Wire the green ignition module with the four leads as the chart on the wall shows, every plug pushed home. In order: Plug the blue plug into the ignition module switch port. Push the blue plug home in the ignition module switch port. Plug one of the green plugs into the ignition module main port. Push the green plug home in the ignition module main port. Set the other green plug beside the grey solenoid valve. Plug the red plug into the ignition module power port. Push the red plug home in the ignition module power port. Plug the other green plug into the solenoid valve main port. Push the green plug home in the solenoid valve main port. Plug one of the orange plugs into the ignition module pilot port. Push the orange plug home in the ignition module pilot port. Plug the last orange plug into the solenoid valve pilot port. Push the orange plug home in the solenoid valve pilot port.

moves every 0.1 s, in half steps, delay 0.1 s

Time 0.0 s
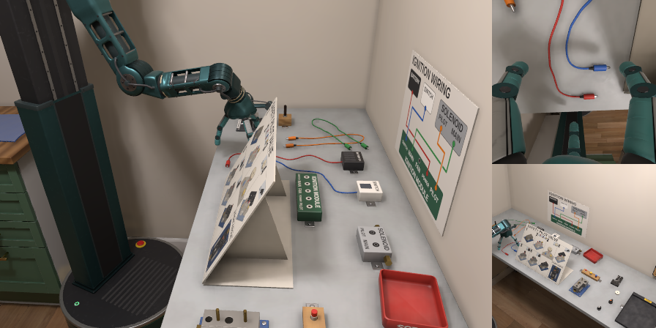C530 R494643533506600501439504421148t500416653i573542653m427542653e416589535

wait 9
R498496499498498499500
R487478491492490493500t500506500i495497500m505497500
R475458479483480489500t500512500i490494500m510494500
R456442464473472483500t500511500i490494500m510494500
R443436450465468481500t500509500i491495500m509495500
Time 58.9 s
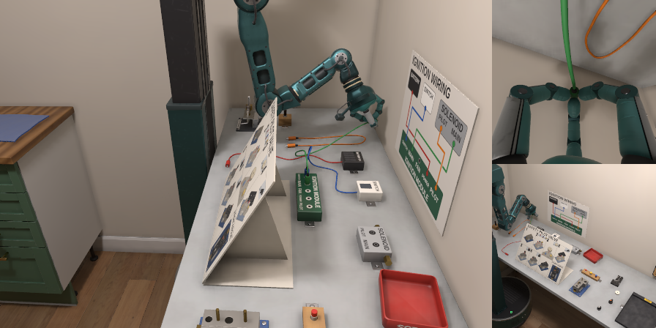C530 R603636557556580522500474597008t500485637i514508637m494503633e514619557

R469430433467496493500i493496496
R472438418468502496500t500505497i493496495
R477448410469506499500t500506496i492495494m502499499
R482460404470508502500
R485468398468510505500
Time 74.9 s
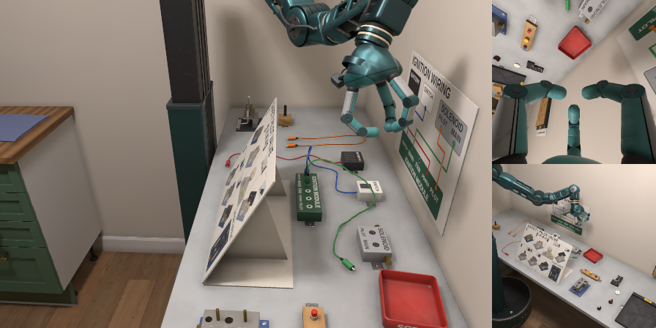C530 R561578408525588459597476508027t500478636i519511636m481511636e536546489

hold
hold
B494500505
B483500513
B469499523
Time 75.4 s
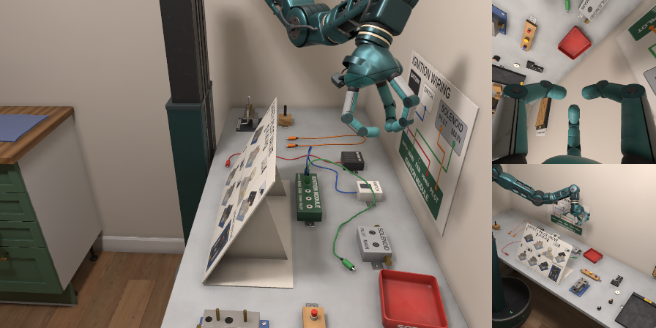C530 R562578409525588459597476509027t500478636i519511636m481511636e535546489

R492496502 B457499531
B447498538
B440498544
R496498503 B436497548
B432497549
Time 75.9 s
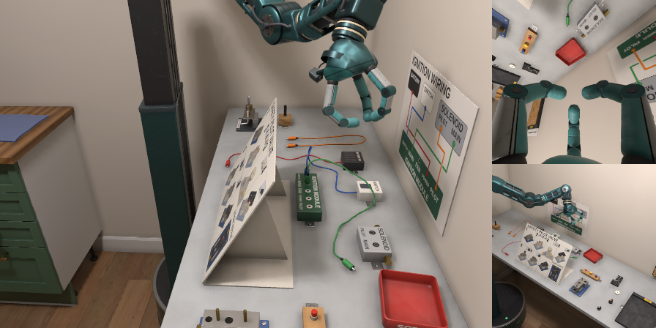C530 R554578421530588462595476521027t500478636i519511636m481511636e520546496

B432497549
R499500497 B435497546
B441497542
B449498536
B459499528
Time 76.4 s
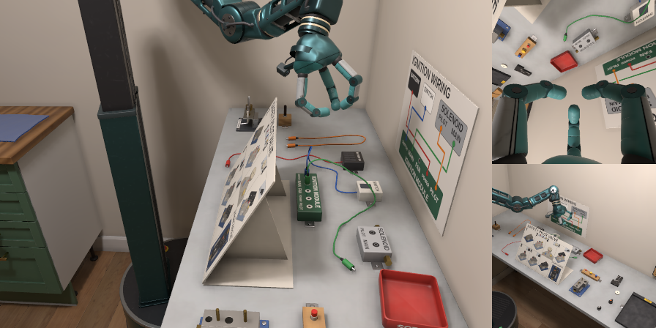C530 R542578434536587468590476536027t500478636i519511636m481511636e497546503

R507502499 B470499521
B482499513
R505502498 B494499502
R504502500 B499499488
B499500475
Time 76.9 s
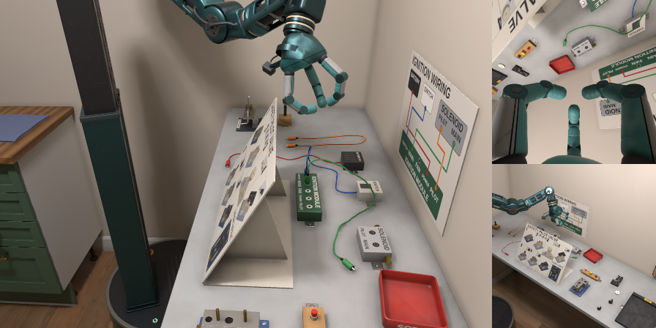C530 R537578437538587470588476541027t500478636i519511636m481511636e486546504

B497500463
R493498496 B495500451
R491498495 B494500440
R493498496 B493500431
B493500425
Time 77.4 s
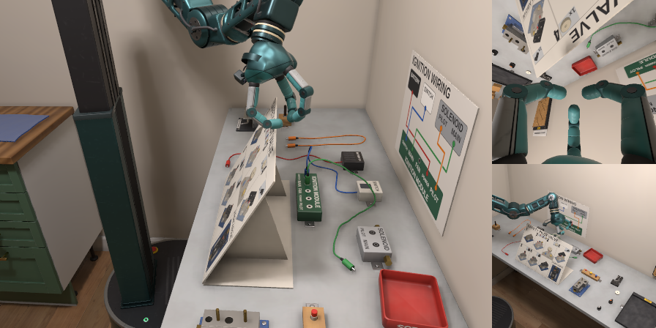C530 R516578418532588464594476526027t500478636i519511636m481511636e478546494

R502500501 B492500421
B492500419
R497500501500502500500 B492500419
B492500421
B493500427
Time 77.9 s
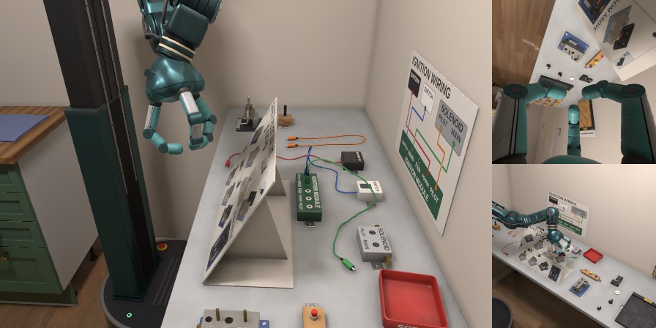C530 R471578393521588456597476498027t500478636i519511636m481511636e456546477

R502498501 B493500434
B494500443
B495500455
R504500502 B497500468
B498500481
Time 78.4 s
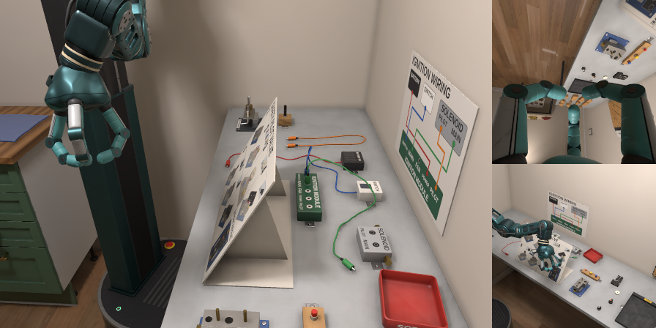C530 R437578384512588453595476479027t500478636i519511636m481511636e436546469

R506500501500498500500 B501500494
R506500501 B508500505
B519500513
B532500521
B543501528
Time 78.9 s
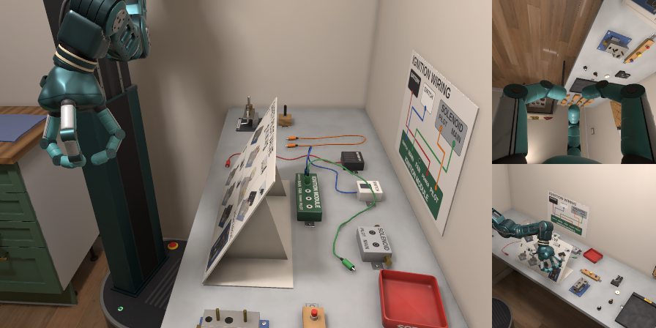C530 R437577383512587453594475478027t500478636i519511636m481511636e436546467

R514504496 B552502534
B560502537
R506500501 B565502538
B569503540
B570503541
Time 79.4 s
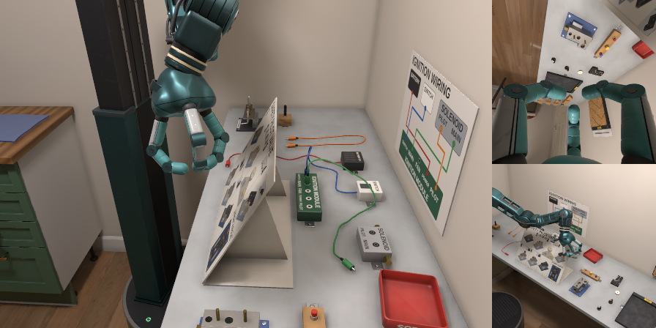C530 R486578378517588455597476490027t500478636i519511636m481511636e471546462

B569503540
B565503537
B561502534
B553502529
B544501524
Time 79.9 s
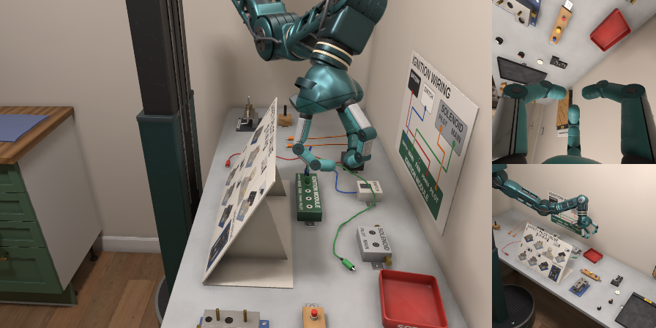C530 R541578380522588458597476503027t500478636i519511636m481511636e515546461

B533501519
R488496500 B522501511
B510501506
hold
hold
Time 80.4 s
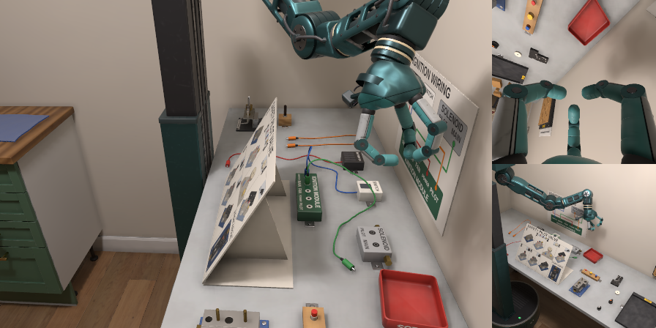C530 R561578383525588459597476508027t500478636i519511636m481511636e535546463

hold
hold
hold
R507536513504502502500 B500500500
R507570524505504503500
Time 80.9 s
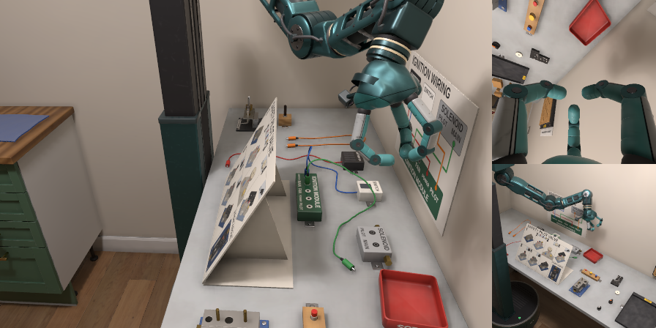C530 R560578383525588459597476508027t500478636i519511636m481511636e535546463

R511594538511504506500
R517596544515504510500
R517598548515504515500
R510600549512502516500
R496602545
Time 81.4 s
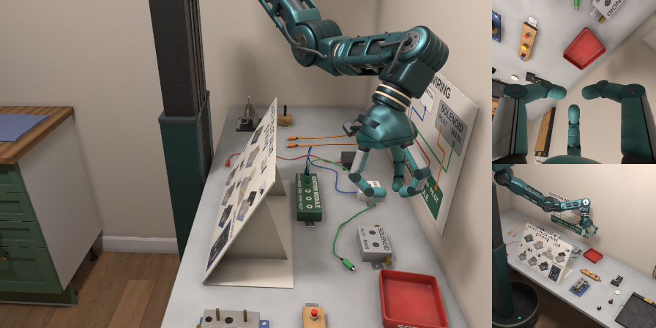C530 R563602393516593468599484502027t500478636i519511636m481511636e537552468

R481604540502498501500
R468602537497496496500
R464600537494496494500
R466598536495498493500
R469592536495498493500
